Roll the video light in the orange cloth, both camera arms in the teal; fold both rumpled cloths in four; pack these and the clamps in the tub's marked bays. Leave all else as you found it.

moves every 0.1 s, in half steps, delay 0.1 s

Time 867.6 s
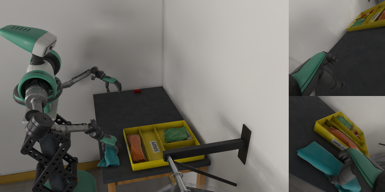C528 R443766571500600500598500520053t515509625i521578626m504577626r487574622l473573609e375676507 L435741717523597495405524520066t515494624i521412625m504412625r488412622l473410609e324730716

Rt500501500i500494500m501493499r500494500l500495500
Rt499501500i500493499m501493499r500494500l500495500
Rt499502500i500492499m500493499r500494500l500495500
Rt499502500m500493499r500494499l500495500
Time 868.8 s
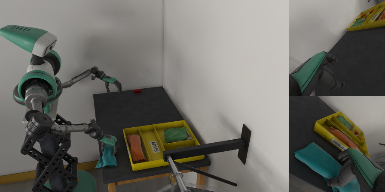C528 R443766571500600500598500520053t517498624i521568626m503565626r487562623l473555609e375676507 L435741717523597495405524520066t515494624i521412625m504412625r488412622l473410609e324730716

Rt498520500i500490498m500494498
hold
Rr501496499
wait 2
R500492500
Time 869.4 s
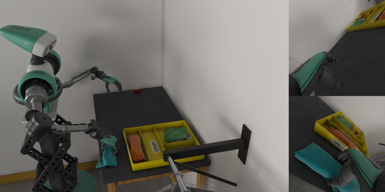C528 R443766571500600500598500520052t517499624i521568626m504566626r487563623l473562609e375675507 L435741717523597495405524520066t515494624i521412625m504412625r488412622l473410609e324730716

R500484500
R500478500
R500478500
R500482500
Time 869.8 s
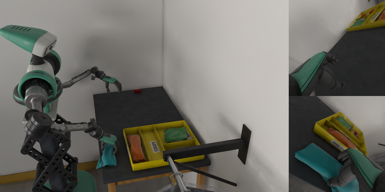C528 R443764571500600500598500521052t517499624i521568626m504566626r487563623l473562609e374674506 L435741717523597495405524520066t515494624i521412625m504412625r488412622l473410609e324730717

R501486502
R501490502
R500492500
hold
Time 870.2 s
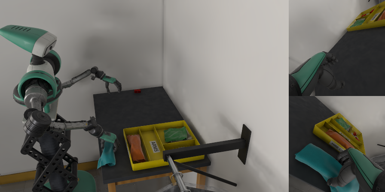C528 R443761572500600500598499520052t517499624i521568626m504566626r487563623l473562609e374673506 L435741717523597495405524520066t515494624i521412625m504412625r488412622l473410609e324730717

hold
hold
R500490500
R501480502
R504468502
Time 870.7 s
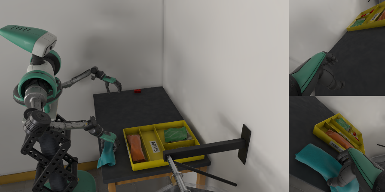C528 R443761571500600501598500520052t517499624i521568626m504566626r487563623l473562609e374672506 L435741717523597495405524520066t515494624i521412625m504412625r488412622l473410609e324730717

R506464501498502501500
R508462501
R511466502
R512468503
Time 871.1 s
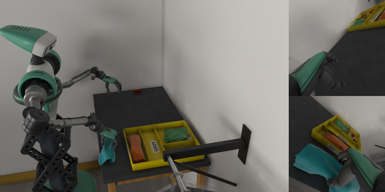C528 R444754572500600500598500520052t517499624i521568626m504566626r487563623l473562609e373669505 L435741717523597495405524520066t515494624i521412625m504412625r488412622l473410609e324730717

R515468504
R519470506
R524470505500500497500
R526474505
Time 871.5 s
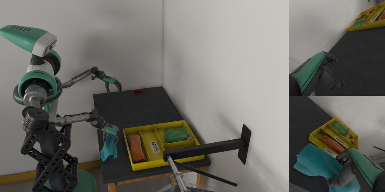C528 R448748572500600500598500520052t517499624i521568626m504566626r487563623l473562609e373669505 L435741717523597495405524520066t515494624i521412625m504412625r488412622l473410609e324730716

R531476504
R533478508
R532482506
R530486507500500497500
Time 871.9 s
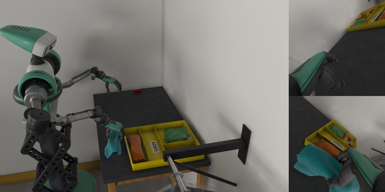C528 R454743573501600500598499520052t517499624i521568626m504566626r487563623l473562609e375671506 L435741717523597495405524520066t515494624i521412625m504412625r488412622l473410609e324730716

R532488506
R533490508500500497500
R533490508
R533492508
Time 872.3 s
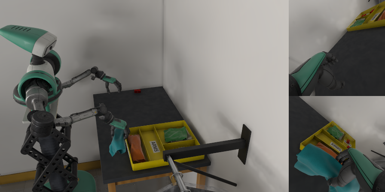C528 R460741575502600500598498520052t517499624i521568626m504566626r487563623l473562609e379675508 L435741717523597495405524520066t515494624i521412625m504412625r488412622l473410609e324730716

R529492506
R524494505500500497500
R518496504
R510498503
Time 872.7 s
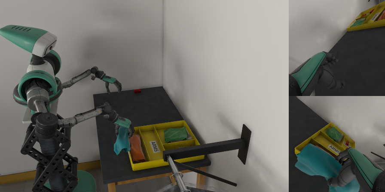C528 R466740576503600500598497520052t517499624i521568626m504566626r487563623l473562609e382678510 L435741717523597495405524520066t515494624i521412625m504412625r488412622l473410609e324730716

hold
hold
hold
hold
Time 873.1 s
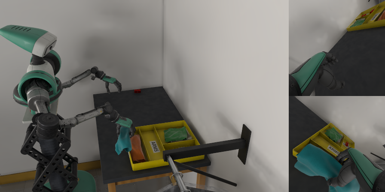C528 R468740576504600500598496520052t517499624i521568626m504566626r487563623l473562609e383679511 L435741717523597495405524520066t515494624i521412625m504412625r488412622l473410609e324730716

hold
R500498500
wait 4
R510488503502500499500
R522478506502500496500
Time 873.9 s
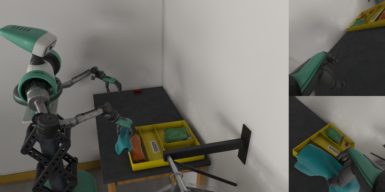C528 R468740576504600500598496520052t517499624i521568626m504566626r487563623l473562609e383679511 L435741717523597495405524520066t515494624i521412625m504412625r488412622l473410609e324730716

R535468506502500493500
R543468508501500492500e521502512
R550472510503500490500e524508515
R551482512502500489500
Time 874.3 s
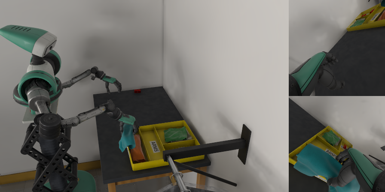C528 R473736577507600502598493520052t517499624i521568626m504566626r487563623l473562609e385680512 L435741717523597495405524520066t515494624i521412625m504412625r488412622l473410609e324730717

R551490512502500489500
R556492511502500489500
R557492510503500490500
R558494511503500490500
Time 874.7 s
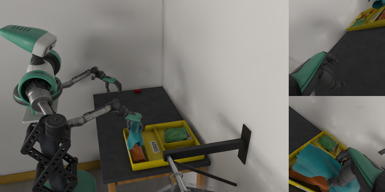C528 R485732580514599503597485520052t517499624i521568626m504566626r487563623l473562609e391684516 L435741717523597495405524520066t515494624i521412625m504412625r488412622l473410609e324730717

R557496512503500490500
R557496512502500489500
R558496511502500489500
R557498512502500489500
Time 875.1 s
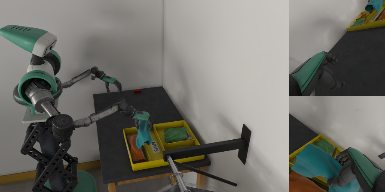C528 R497732582521598505596479519052t517499624i521568626m504566626r487563623l473562609e396688522 L435741717523597495405524520066t515494624i521412625m504412625r488412622l473410609e324730717

R554502512502500489500
R556502511502500489500
R556504511502500489500
R554506512502502489500e528508537
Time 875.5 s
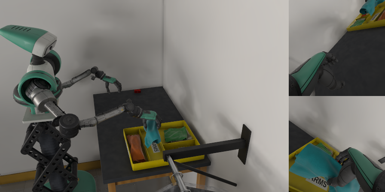C528 R509732584528596506594472519052t517499624i521568626m504566626r487563623l473562609e402692529 L435741717523597495405524520066t515494624i521412625m504412625r488412622l473410609e324730717

R551508512503502490500
R544508509503500490500
R536506508501500492500
R526504505501500494500
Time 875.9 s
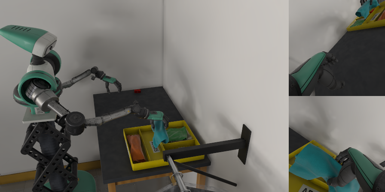C528 R520734587534594507592465519052t517499624i521568626m504566626r487563623l473562609e407693537 L435741717523597495405524520066t515494624i521412625m504412625r488412622l473410609e324730717

R514500502
hold
R500498500
hold
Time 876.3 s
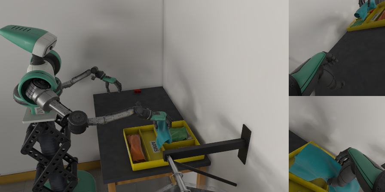C528 R524735587536593508591463519052t517499624i521568626m504566626r487563623l473562609e409694540 L435741717523597495405524520066t515494624i521412625m504412625r488412622l473410609e324730717

hold
hold
hold
hold
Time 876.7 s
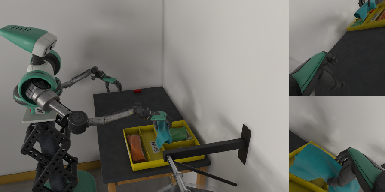C528 R524735588536593508591463518052t517499624i521568626m504566626r487563623l473562609e409694540 L435741717523597495405524520066t515494624i521412625m504412625r488412622l473410609e324730717

hold
hold
hold
R498506501
R498516501
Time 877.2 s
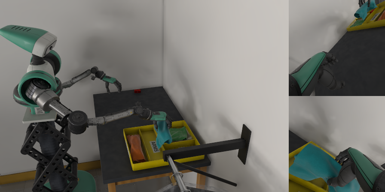C528 R524735587536593508591463518052t517499624i521568626m504566626r487563623l473562609e409694540 L435741717523597495405524520066t515494624i521412625m504412625r488412622l473410609e324730717

R500528500499500498500
R499532498
R498534501
R498532501
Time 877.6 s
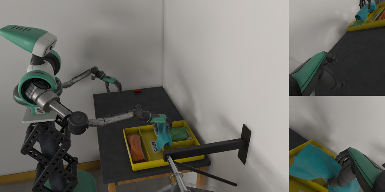C528 R524740587537593507591463519052t517499624i521568626m504566626r487563623l473562609e408696541 L435741717523597495405524520066t515494624i521412625m504412625r488412622l473410609e324730717

R497530500
R496528498
R492524499500500503500
R486522498499500506500
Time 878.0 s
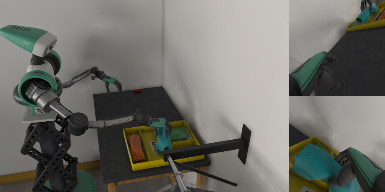C528 R523747587537593507591463519052t517499624i521568626m504566626r487563623l473562609e408699543 L435741717523597495405524520066t515494624i521412625m504412625r488412622l473410609e324730717

R476522495499500508500
R471520494497500510500
R471516494497500512500
R472512493496500515500
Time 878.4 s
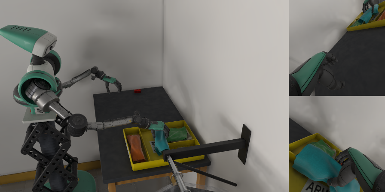C528 R519752587532595506593467519052t517499624i521568626m504566626r487563623l473562609e406700541 L435741717523597495405524520066t515494624i521412625m504412625r488412622l473410609e324730717

R475510494498500517500
R475508496496500515500
R479506496497500512500
R485502496497500510500
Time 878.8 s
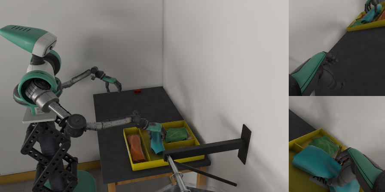C528 R514754586523597505595476519052t517499624i521568626m504566626r487563623l473562609e406698539 L435741717523597495405524520066t515494624i521412625m504412625r488412622l473410609e324730717

R492500499499500506500
R496498501
hold
hold
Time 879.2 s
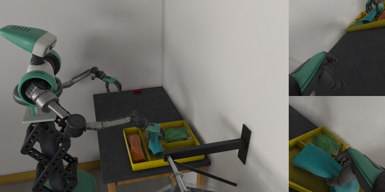C528 R511755585518598503596482520052t517499624i521568626m504566626r487563623l473562609e406698538 L435741717523597495405524520066t515494624i521412625m504412625r488412622l473410609e324730717

hold
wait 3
R497500500
R494502499500500503500
R493506498
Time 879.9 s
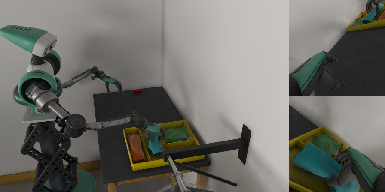C528 R511756585518598503596482520052t517499624i521568626m504566626r487563623l473562609e405698538 L435741717523597495405524520066t515494624i521412625m504412625r488412622l473410609e324730717

R493506498500500503500
R490506497501500504500
R489504498499500506500
R489504498499500506500
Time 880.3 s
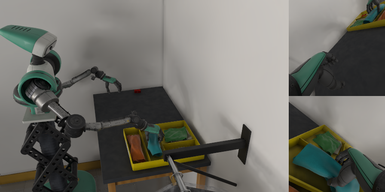C528 R509757585515599503597485520052t517499624i521568626m504566626r487563623l473562609e405698538 L435741717523597495405524520066t515494624i521412625m504412625r488412622l473410609e324730717

R492504499499500506500e502492496
R492504499
R493504498498500504500
R493506498499500506500
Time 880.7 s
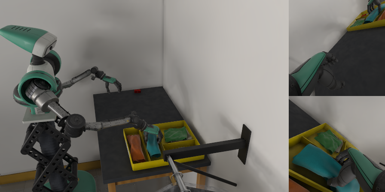C528 R508758584512599503597488520052t517499624i521568626m504566626r487563623l473562609e405697537 L435741717523597495405524520066t515494624i521412625m504412625r488412622l473410609e324730717

R497506500
R498508501500500503500
R498510501498500504500
R500510500
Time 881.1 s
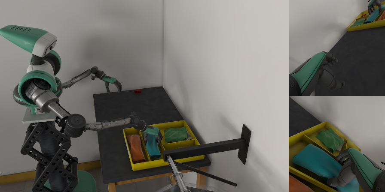C528 R507760584509600502598491520052t517499624i521568626m504566626r487563623l473562609e406697538 L435741717523597495405524520066t515494624i521412625m504412625r488412622l473410609e324730717

R500510500500500503500
R500510500
R500498500500500500500
R500494500
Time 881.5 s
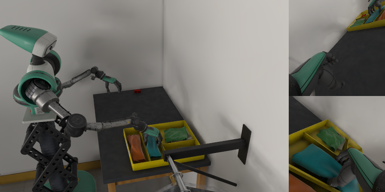C528 R507763584507600502598493520052t517499624i521568626m504566626r487563623l473562609e406698539 L435741717523597495405524520066t515494624i521412625m504412625r488412622l473410609e324730717

hold
hold
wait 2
Rt497507501i500497499m500501499r500502499l500503500
Rt496500500i500503499m500503499r500503499
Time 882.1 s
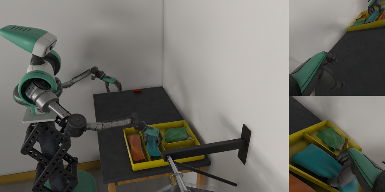C528 R507762584508600501598492520052t517499624i521568626m504566626r487563623l473562609e406698539 L435741717523597495405524520066t515494624i521412625m504412625r488412622l473410609e324730717

Rl500504500
Rt498499500i500503500m501503499r500503500l500504500
Ri500503500m501504500r500504500l500504500
R497500500r500503500l500504500
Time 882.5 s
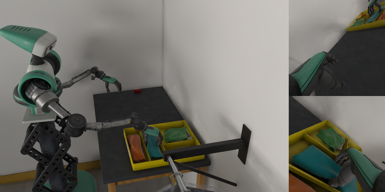C528 R507762584508600502598492520056t513499624i521571625m504569625r487566622l473566609e406698539 L435741717523597495405524520066t515494624i521412625m504412625r488412622l473410609e324730717

Ri500501500m500505501
Rt500501500m499505501
R500500500m498504501
Rt499501500m498502501
Rt499502500m499499501
R500502500t500499500m500497501
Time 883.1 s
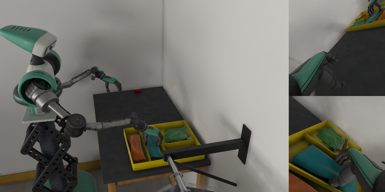C528 R507761584508600501598492520057t513501624i521573625m503574626r487569622l473570609e406698539 L435741717523597495405524520066t515494624i521412625m504412625r488412622l473410609e324730717

Rt500497500m501496500
Rm502496499
R500498500
R500492500t500496499m501500499
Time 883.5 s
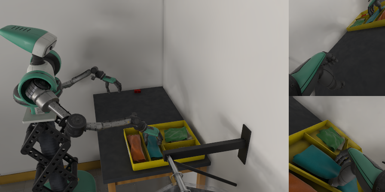C528 R507762584508600501598492520056t512500625i521573625m504569625r487569622l473570609e406698539 L435741717523597495405524520066t515494624i521412625m504412625r488412622l473410609e324730717

R500486500t500495499m500502500
R499484498t500495499
R499484498
R497484500t500497499
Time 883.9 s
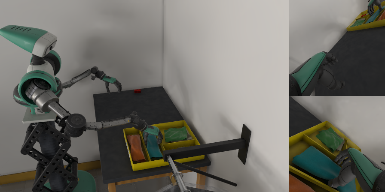C528 R507759584508600501598492520059t512497624i521573625m505570625r487569622l473570609e406697538 L435741717523597495405524520066t515494624i521412625m504412625r488412622l473410609e324730717

R498484501t500498500
Rt499500500
Rt500502500
hold
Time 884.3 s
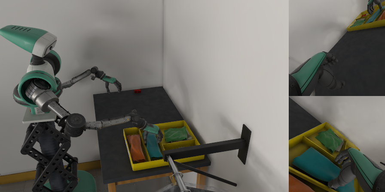C528 R507757584508600501598492520060t512497624i521573625m505571625r487569622l473570609e406697537 L435741717523597495405524520066t515494624i521412625m504412625r488412622l473410609e324730717

R500494500t503509500i500516500m499518500r500519500l499516500
R498474501t503507500m499519500l500521499
R496454501500500497500i500513500r500516499
R491440502501500494500m500505500
R484438502502500493500
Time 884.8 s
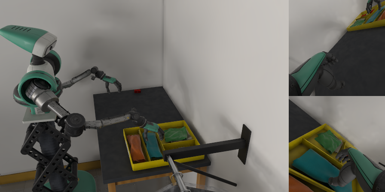C528 R506753584508600502598492520069t515505624i521588626m504588625r487588622l473590609e406695536 L435741717523597495405524520066t515494624i521412625m504412625r488412622l473410609e324730717

R468442501502500493500
R451452502502500493500
R432458503502500493500
R421462504502500493500
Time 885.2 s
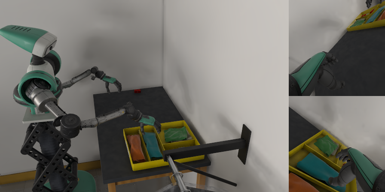C528 R501741585514599503597486520070t515505624i521589626m504589626r487590621l473591608e401692528 L435741717523597495405524520066t515494624i521412625m504412625r488412622l473410609e324730717

R414468505502500493500
R412476506502500493500
R415482506502500493500
R420488507502498493500
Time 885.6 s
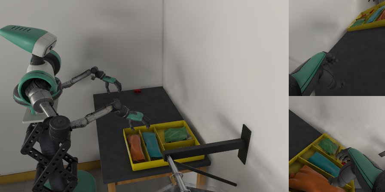C528 R484734586520598504596480519070t515505624i521589626m504589626r487590621l473591608e391687518 L435741717523597495405524520066t515494624i521412625m504412625r488412622l473410609e324730717

R423490508501498492500
R423492508501500492500
R426494508502500493500
R434496509502500496500
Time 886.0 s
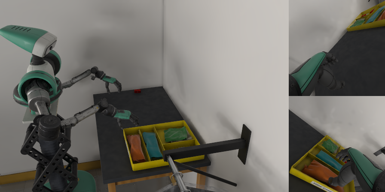C528 R469732587527596505594473519070t515505624i521589626m504589626r487590621l473591608e383681511 L435741717523597495405524520066t515494624i521412625m504412625r488412622l473410609e324730717

R448498507502500496500
R464498505500500497500
R481500502
hold
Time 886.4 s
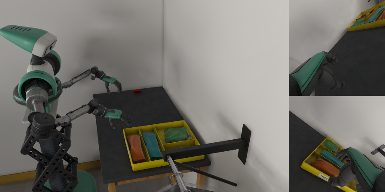C528 R458731589530595506593469519070t515505624i521589626m504589626r487590621l473591608e378677508 L435741717523597495405524520066t515494624i521412625m504412625r488412622l473410609e324730717

R500500500500500500500
hold
R500500500
hold
B504499500
B512496500
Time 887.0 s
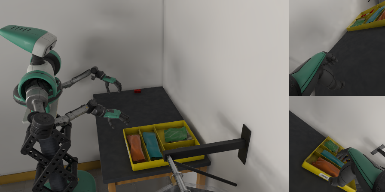C528 R457731589530595506593469519070t515505624i521589626m504589626r487590621l473591608e378676508 L435741717523597495405524520066t515494624i521412625m504412625r488412622l473410609e324730717

B522493500
B531490500
B537488500
B538487500
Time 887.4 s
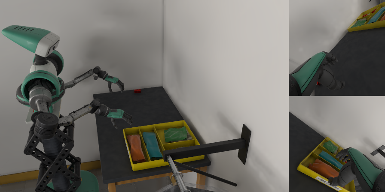C528 R464731588531595506593469519070t515505624i521589626m504589626r487590621l473591608e386676507 L442741716524597495405524520066t515494624i521412625m504412625r488412622l473410609e332730716

B535488501
B528491501
B519494500
B509498499
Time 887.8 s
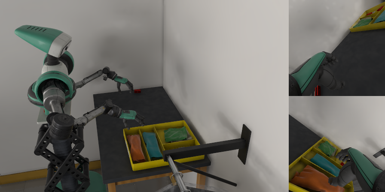C528 R480732586530595506593469519070t515505624i521589626m504589626r487590621l473591608e401676505 L458741714523597495405524519066t515494624i521412625m504412625r488412622l473410609e347730714

hold
hold
hold
hold
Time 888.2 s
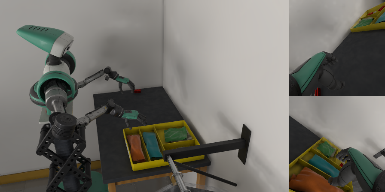C528 R482731586530595506593469519070t515505624i521589626m504589626r487590621l473591608e403676505 L460741714523597495405524520066t515494624i521412625m504412625r488412622l473410609e350730714

hold
hold
hold
hold
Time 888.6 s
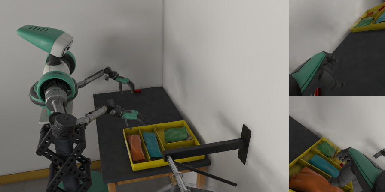C528 R483731586530595506593469519070t515505624i521589626m504589626r487590621l473591608e403676505 L461741714523597495405524520066t515494624i521412625m504412625r488412622l473410609e350730714

L504502519501498502500t500503500i500497500m500498500r500497500l500498499
L510506540504494502500t500506500i500494500m500494500r500494500l500495498
L514510562505490504500
L517512572506488505500
